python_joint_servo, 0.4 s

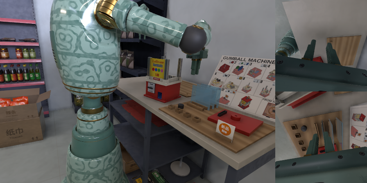R joints 65 49 -56 100 118 -127 -8, 481 -286 1005, 1 2 -100, 99 10 1, 16. L joints 111 52 -88 84 147 -133 -25, 508 339 1186, 0 0 -100, 95 -30 0, 30. Torso joints 378. Base. Camera -174 -877 1143, 45 84 -29, 88 -47 3
right.servo_j([1.128, 0.857, -0.975, 1.741, 2.054, -2.216, -0.138])
right.gripper.move(0.016)
left.servo_j([1.932, 0.903, -1.537, 1.468, 2.569, -2.318, -0.432])
left.gripper.move(0.030)
torso.move(0.378)
base.move(0.000, 0.000, 0.000)

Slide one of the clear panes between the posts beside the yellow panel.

right.servo_j([1.036, 0.903, -0.912, 1.640, 1.941, -2.137, -0.313])
